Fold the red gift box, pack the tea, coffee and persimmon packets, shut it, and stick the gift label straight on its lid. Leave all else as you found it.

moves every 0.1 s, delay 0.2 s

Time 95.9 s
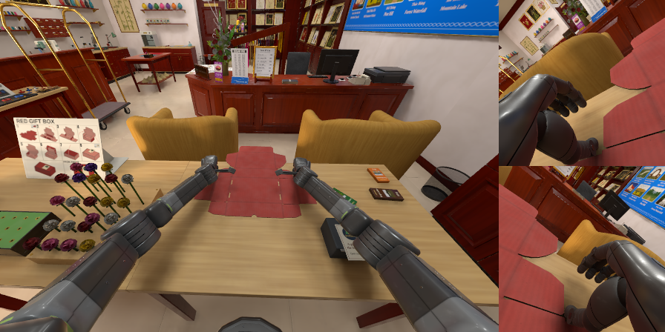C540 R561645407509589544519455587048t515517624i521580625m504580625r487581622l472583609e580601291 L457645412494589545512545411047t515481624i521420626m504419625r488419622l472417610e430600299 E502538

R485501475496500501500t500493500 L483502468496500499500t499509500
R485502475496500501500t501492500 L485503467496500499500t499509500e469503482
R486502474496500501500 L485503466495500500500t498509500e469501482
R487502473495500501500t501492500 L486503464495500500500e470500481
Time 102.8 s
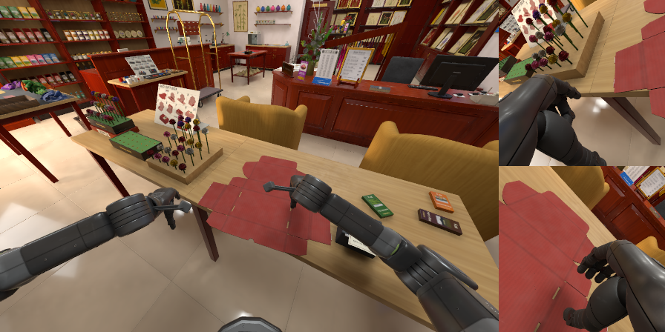C540 R542622346504599515521484597052t515513625i521580625m504580625r487581622l472583609e600605278 L439622333498599515513515402067t515509624i516398625m506456584r489460581l478459585e375587261 E502538

R501499499500499500500t500498500i500502500m500503500r501503500l500503500 L503499499500501500500t500493502i500502501r500500498l501499497
R500499500499493500500t500492500i500508500m500508500r501508500l500508500 L521499496503507499500t500487502i500507502r500500499
R500499502498486500500t500490500i500510500m500510500r500510500l500509499 L542499493506514499500t500485500i500511501
R501499503497482499500 L557500491508518499500t500489497i500512500
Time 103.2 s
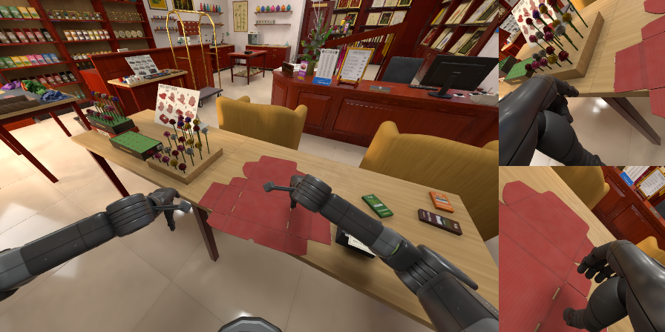C540 R542622346504599515521484597052t515513625i521581625m504580625r487581622l472584609e600605278 L439622333498599515513515402071t515511623i515395624m506457575r490460566l479461561e375588261 E502538

R501499503497480499500 L560500491508519498500t500492493
R500499503497480499500r500501500 L559501491508519498500t500490486i500509490e522522516
R500499503497480500500 L558502491508519498500t501490485i501512482
R500499503496480500500 L559503491508520498500t500494491i501511484
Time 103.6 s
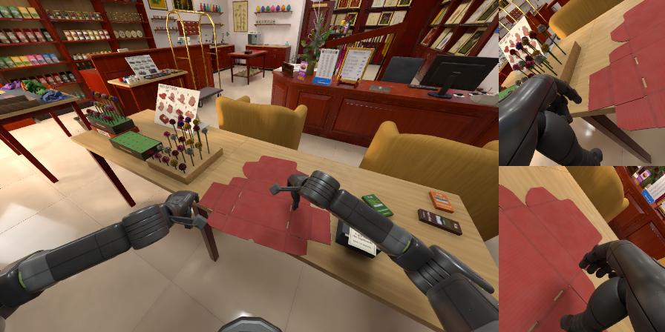C540 R541622347502599512499488599072t515503625i521590625m504590625r487591622l472593608e604603277 L458622331504597524492524403046t515494622i515410625m506457575r490460566l479461560e381596266 E502538

R499500503496480500500 L558505491508520498500t500495495i500503493
R499500503497481499500 L557509491509519498500t500498499
R499501503497481499500 L555513490509518497500t500497500i500503500m500500499r500500499e525521506
R499502503497480500500 L551522488511514496500t500499499i500501498r500500501e524525496
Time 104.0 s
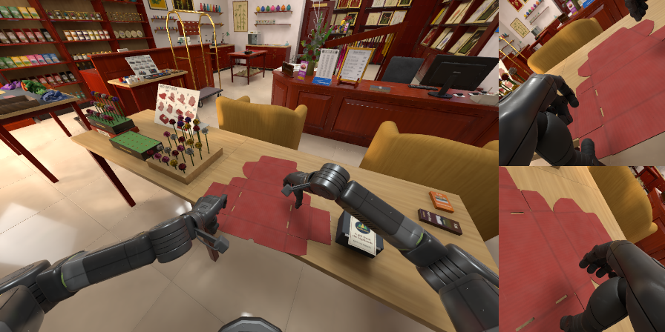C540 R541622348500600507472493596072t515503625i521590625m504590625r487591622l472593608e608599276 L481623327514594532468535412030t516484608i516423608m506457575r490460566l479461560e391604271 E502538

R498503503497480500500 L546531485512511494500t500497499i500501500r500500501
R493509505497480500500 L539542482514506492500t500500499i500501499
R486518507497481499500 L532545482514503491500
R478528512498482499500 L520534485510501493500
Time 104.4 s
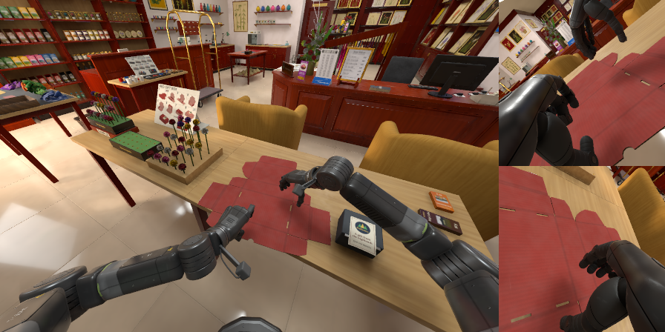C540 R540623350500600503447497585072t515503625i521590625m504590625r487591622l472593608e609596277 L502631323525588541454548426027t516481607i516423608m506457574r490460566l479461559e401615270 E502538

R472534514500484500500 L507515493
R470538515500487500500 L499502499501500499500
R471539514500489500500
R480531510501493500500
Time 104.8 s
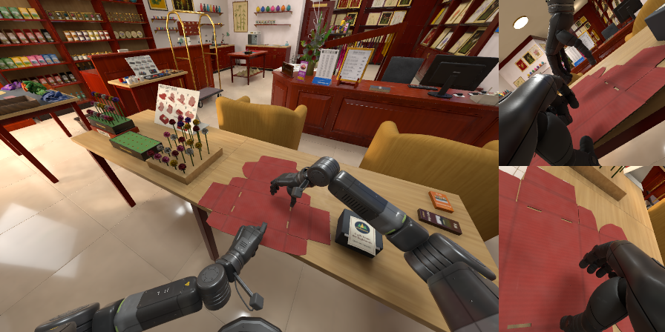C540 R533633354500600500428500569072t515503625i521590625m504590625r487591622l472593608e602598282 L511643319534579551457562434026t516482607i516425607m506457574r490460567l479461559e407626258 E502538

R491521504501496500500
R499514500
R501513498
R500514499
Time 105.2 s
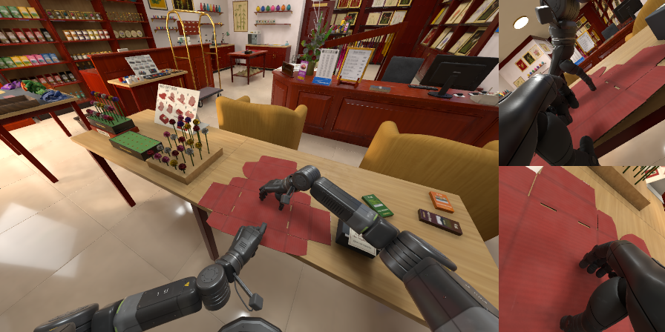C540 R525646358500600500421500561072t515503625i521590625m504590625r487591622l472593608e593602285 L511644319534579551457561434026t516482607i516425607m506457574r490460567l479461559e407625257 E502538

R500516499m500501501
R501517498
Rt500503500m500503501
Ri500502500
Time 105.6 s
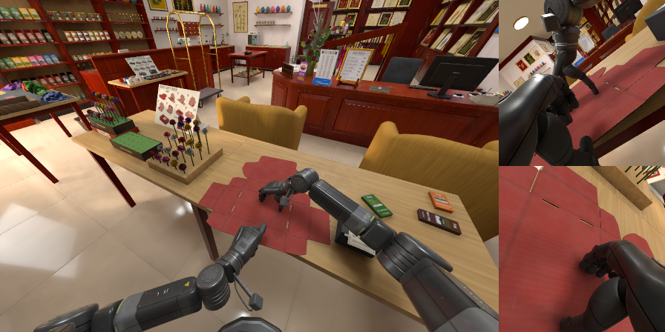C539 R525648360500600501421499561073t515501624i521589625m504589625r487591622l472593608e592604286 L511643319534579551457562434026t516482607i516425607m506457574r490460567l479461559e407625258 E502538

Rt500504500i500503500m500504501
Rt500505501
Rm500505501
R502517498
Rt500505501i501503500 L500500503
Rt500506501m500505502 L500500504
Rm500506502
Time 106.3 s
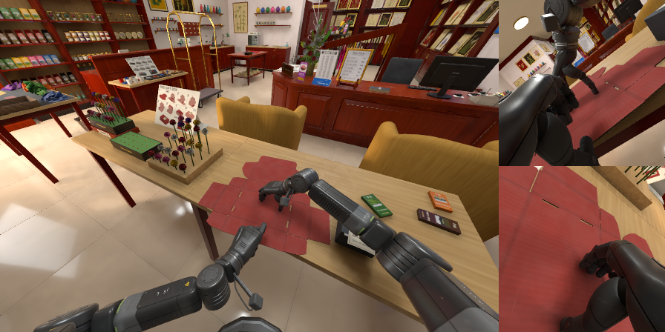C539 R525648360500600501421499561073t515501624i521590625m504589625r487591622l472593608e592604286 L511643319534579551457562434026t516482607i516425607m506457574r490460567l479461559e407625259 E502538

Rt500506501i500503500
Rt500507501i500501500
Ri499499500m499507502
Ri500498500m499508502 L500504502501500500500
Rt500505500m500504501 L500517503503500498500e501505491
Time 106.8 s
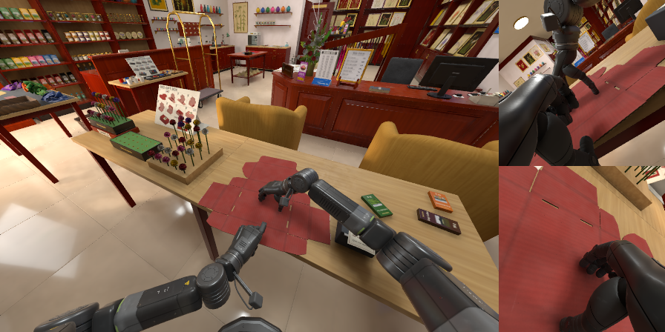C539 R525648360500600501421499561075t515501624i521593625m504589625r487591622l472593608e592604286 L511643320534579551457562434026t516482607i516425607m506457574r490460567l479461559e407625259 E502538

Rt500508500i500497500m500501500 L501527506504500497500e505508485
Rt500509500i500497500m500500501 L503526510504500497500e508509487
Rt500508501m500500501 L505516515503500498500
Rt500507501m500501501 L506508518502500498500
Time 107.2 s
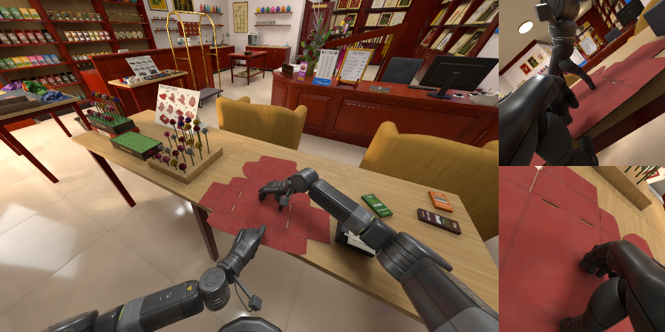C539 R525648360500600501421499561074t515501624i521591625m504589625r487591622l472593608e592604286 L511650321536576555458565437026t516482607i516425607m506457574r490460567l479461559e408627256 E502538

Rt500506501 L506501519
Rt500505501i500499501m500502501 L505492514
L503484509501500500500
L501477505
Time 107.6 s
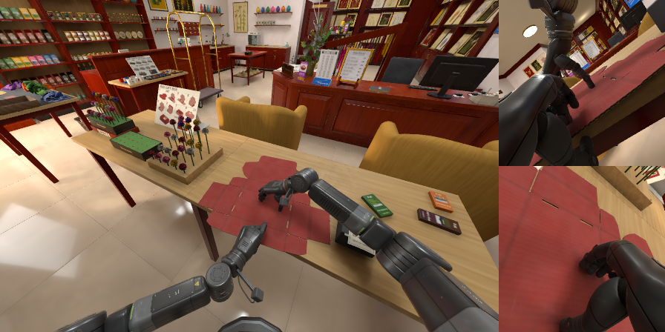C539 R525648360500600501421499561074t515500624i521590625m504588625r487591622l472593608e592604286 L514652327538573556460568439026t516482607i516425607m506457574r490460567l479461559e412629256 E502538

L501473506499500501500
Rt500507501i500498500 L503470512496499503500t500499499e498486531
Rt500509501i500497500m500501501 L505472518492500505500
Rt500510500m500501500 L505476525487500508500t500497498
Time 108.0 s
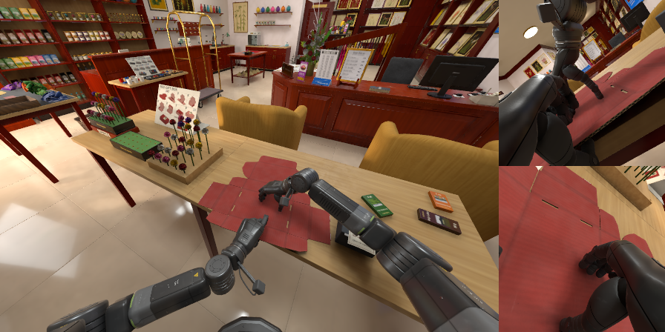C539 R525648360500600501421499561074t515500624i521590626m504588625r487591622l472593608e592604286 L514644329537574556459567438028t517484608i516425607m506457574r490460567l479461559e412627260 E502538

L501484531483500511500t500496498
Rt500509500 L493489537482500512500t498496497
Rt500507501i500498500 L484495541483500511500
Rt500506501m500501501 L479501541485500509500t496496498
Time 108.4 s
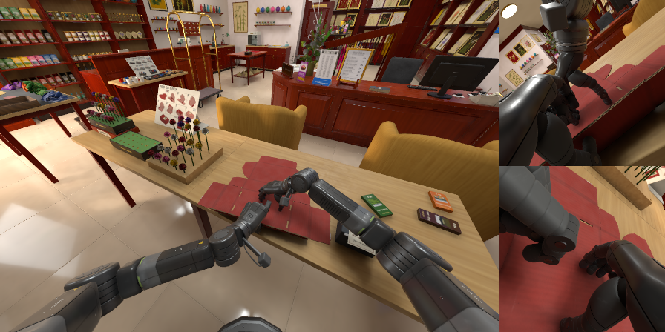C539 R525648360500600501421499561074t515501624i521591625m504589625r487591622l472593608e592604286 L515637338528586543453551428028t519483607i516425607m506457574r490460567l479461559e413619277 E502538

Rt500505501i500498500 L479507537488500508500e496470525
Rt500505501i500499500 L482510531490500507500t497498499
Rt500504500 L486512526492500506500
L489513521493499504500t497500500
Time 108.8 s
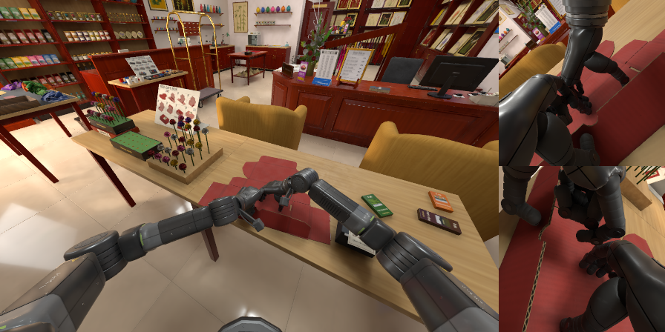C539 R525648360500600501421499561074t515500624i521590625m504588625r487591622l472593608e592604286 L508638350517595526447531421024t518480605i516425607m506457574r490460567l479461559e413606290 E502538

L491512516495499503500
Rt500504501m500502501 L494509510497500502500
L496504501t499501501
L495497486500500500500t498501501
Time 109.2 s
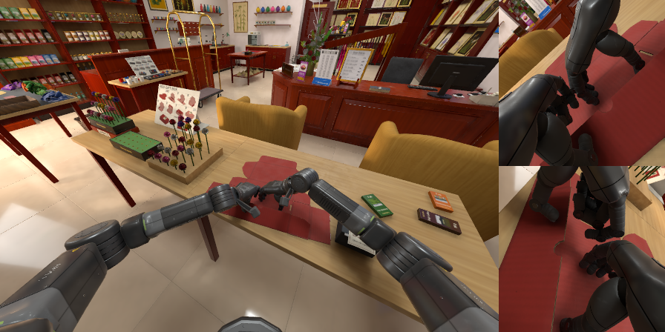C539 R525648360500600501421499561074t515500624i521591625m504588625r487591622l472593608e592604286 L505641356512598518446522419024t516480605i516425607m506457574r490460567l479461559e414601294 E502538

R505511496499501500500 L494492471501499499500
R512492492499502500500e515495494 L496489459503500498500t500502501
R521473488499505500500 L501485456504499497500
R531459485500510500500t501500500i500501500m500499500 L506474462503497498500
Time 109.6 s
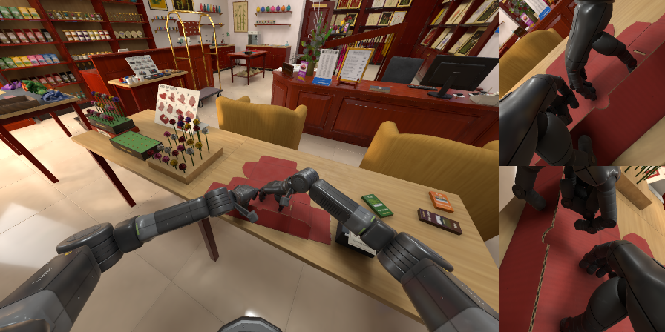C540 R525647359500600501421499561073t515502624i521590625m504590625r487591622l472593608e593603285 L503639349513597519447523419025t514481606i516425607m506457574r490460567l479461559e411601292 E502538

R537456482500514500500t500499500 L510462470500494500500t501500500e508497507
R542461481501516501500 L511455477498492501500e518490518
R545465484501515502500 L510459484498493501500
R549469489503513502500 L506474490498496501500
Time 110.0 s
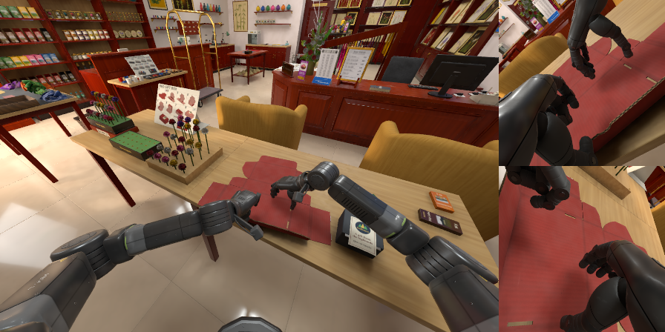C540 R537634352500600500430500572072t515503625i521591625m504590625r487591622l472593608e604599280 L505628335513597523451526417026t515482607i516425607m506457574r490460567l479461559e409603289 E502538

R551472493505510504500 L502490496499498501500
R552475497507507505500
R547479500507505505500
R530487501505503503500
